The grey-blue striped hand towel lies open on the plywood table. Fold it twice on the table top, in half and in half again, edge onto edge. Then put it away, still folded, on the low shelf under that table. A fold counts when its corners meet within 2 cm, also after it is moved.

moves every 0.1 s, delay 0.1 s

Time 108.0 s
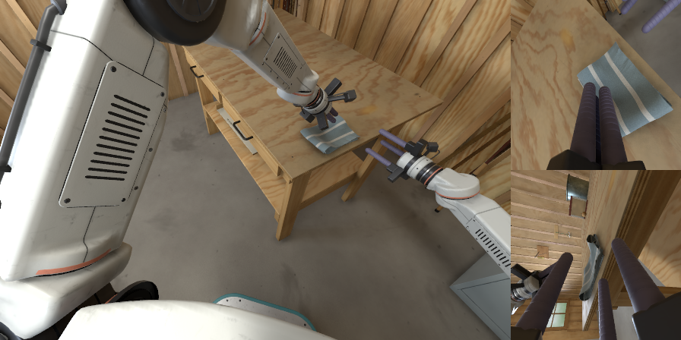C554 R602637380451514586579550537065e644615231 L567623396561571535513535407008e478515316

R480520464e501499474
R484515473e497505480
R489509482
R494504491
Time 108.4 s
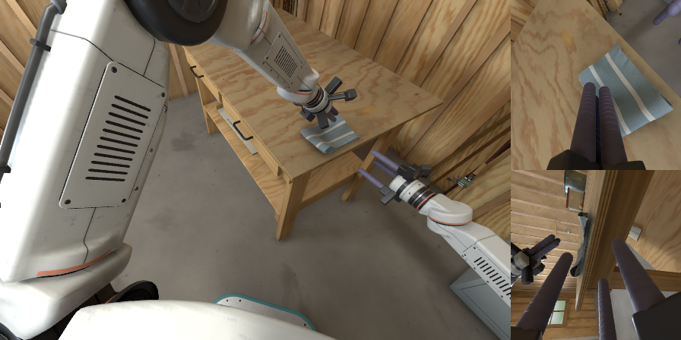C554 R595645367451514586579549537065e644616218 L567623396561571535513535407008e479515315

hold
R499499499
hold
hold
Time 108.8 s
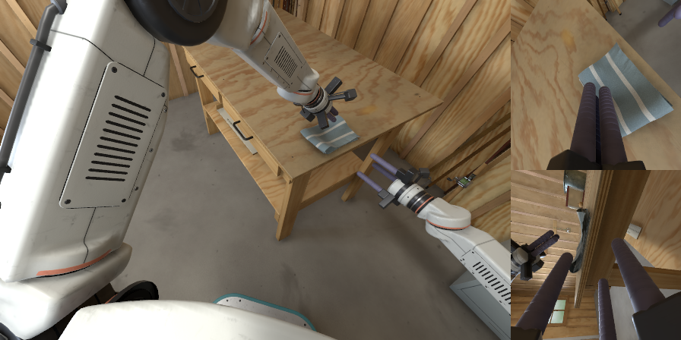C554 R594646365450514586578550537065e644617216 L567623396561571535513535407008e479515315

hold
hold
L499499500
hold
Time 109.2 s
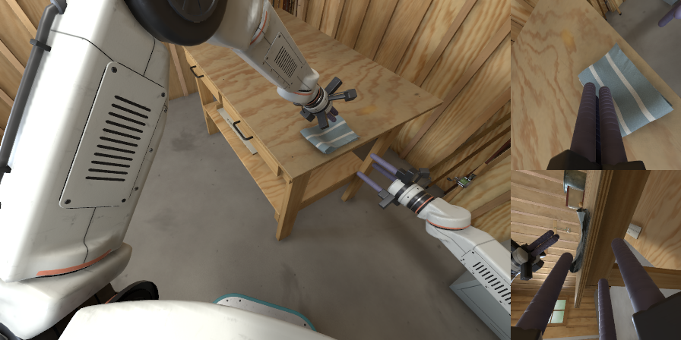C554 R594646365450514586578550537065e644617216 L567623396561571535513535407008e479515315

L499499499
hold
hold
hold
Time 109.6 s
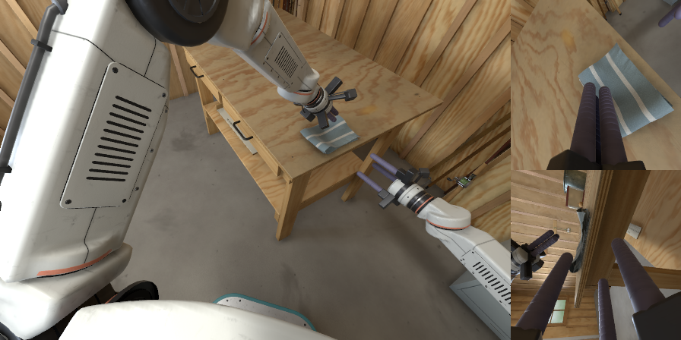C554 R594646365450514586578550537065e644617216 L567623396561571535513535407008e479515315

hold
hold
hold
hold
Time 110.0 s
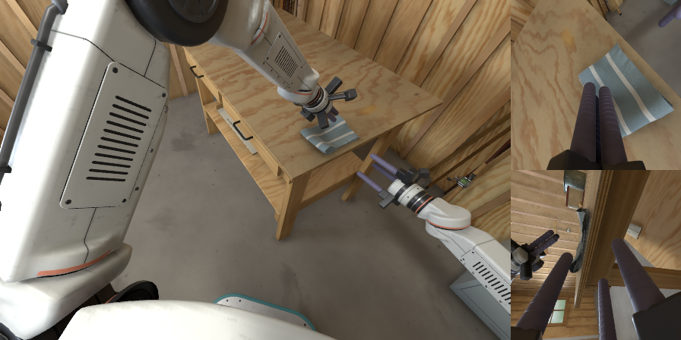C554 R594646365450514586578550537065e644617216 L567623396561571535513535407008e479515315

hold
hold
hold
hold
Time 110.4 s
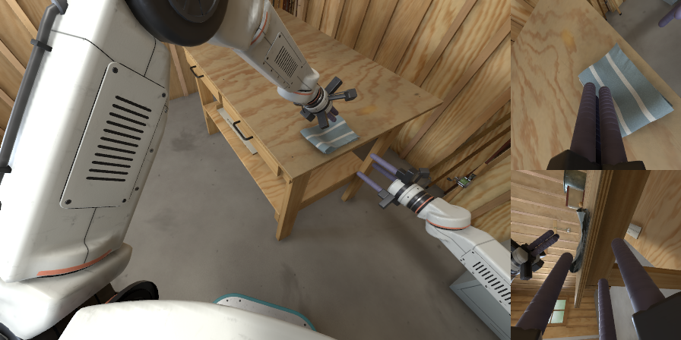C554 R594646365450514586578550537065e644617216 L567623396561571535513535407008e479515315

hold
hold
hold
hold
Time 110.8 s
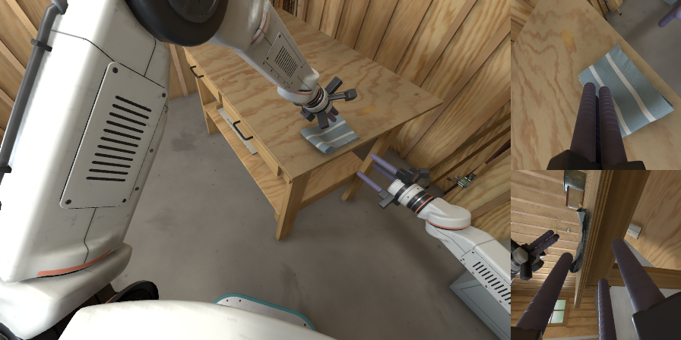C554 R594646365450514586578550537065e644617216 L567623396561571535513535407008e479515315

hold
hold
hold
hold
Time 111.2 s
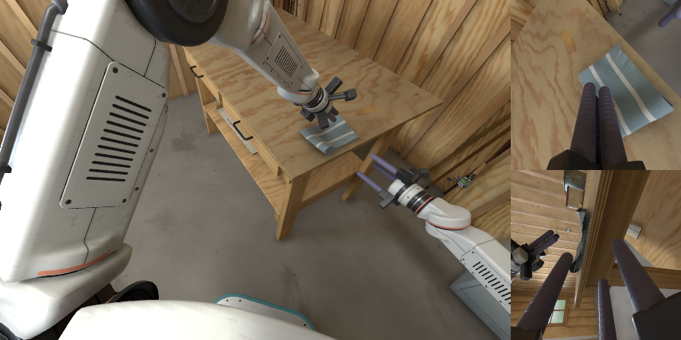C554 R594646365450514586578550537065e644617216 L567623396561571535513535407008e479515315

hold
hold
hold
L502501501500500500505
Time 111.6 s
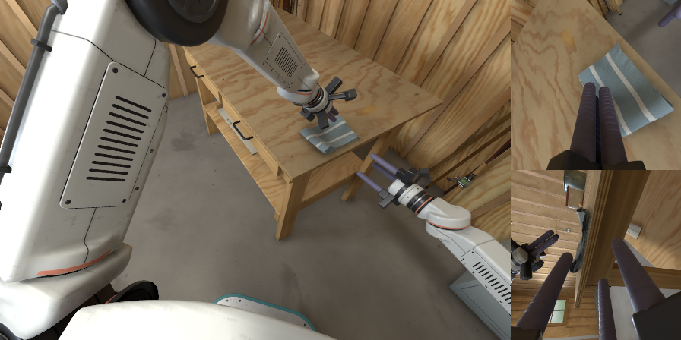C554 R594646365450514586578550537065e644617216 L567623396561571535513535407008e479515315

L507504503500500500510
L513509506501500500505
L517512509501499500512
L520514510
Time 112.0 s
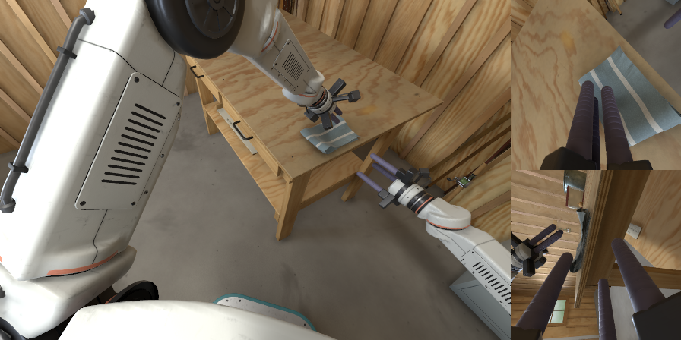C554 R594646365450514586578550537065e644617216 L571626399561571535513535407013e483518316

L520513509500500500513e516524508
L514513507e509522510
L507512505e507518508
L502512501e504514507
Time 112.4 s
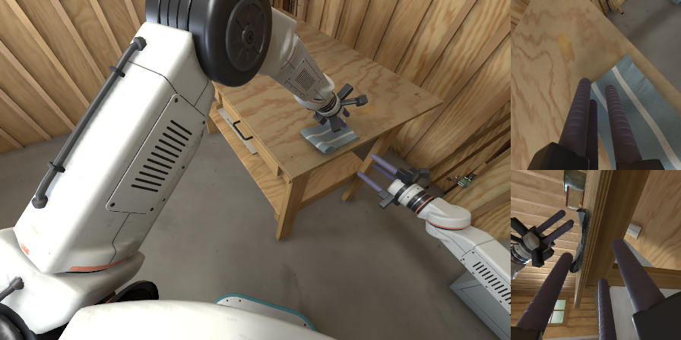C554 R594646365450514586578550537065e643617216 L579633403561571535513535407026e490527319

L500512499e500512507
L499511499e499511507
L499509499e500510506
L500505498e501507504
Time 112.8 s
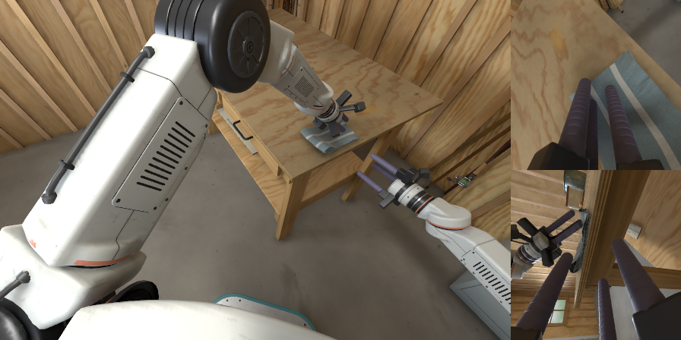C554 R594646365450514586578550537065e644617216 L580638403561571535513535407026e490531322

L501503495e502504501
L503501491e503502500
L504501487e503500498
L506501486e503500498
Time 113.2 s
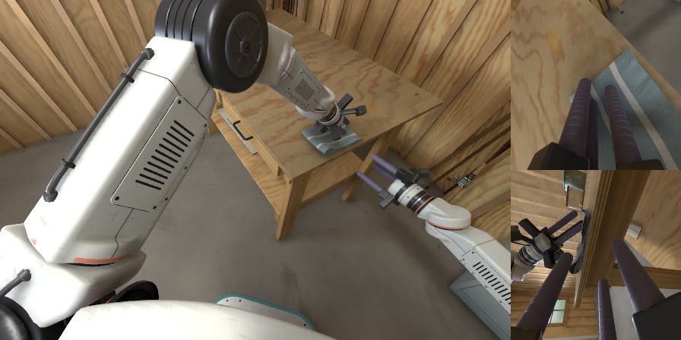C554 R594646365450514586578549537065e644617216 L581640401561571536513535407026e489532323

L507500486e503501498
L507500485e503500498
L506500485e503500498
L506500486e503501498
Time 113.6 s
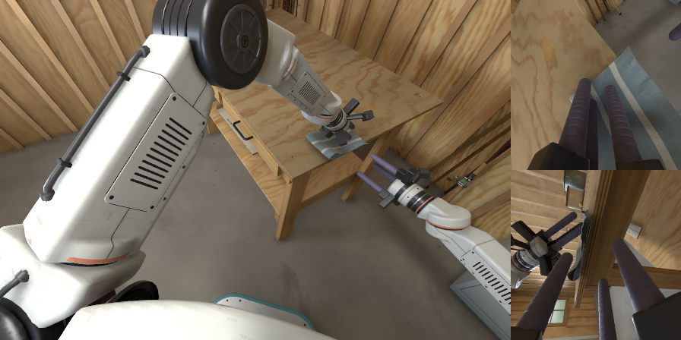C554 R594646365450514586578550537065e644617216 L585640395561571536513535407026e489531322

L505500488e504501498
L503497491e505498496
L500492496e507495492
L498484500e511491486
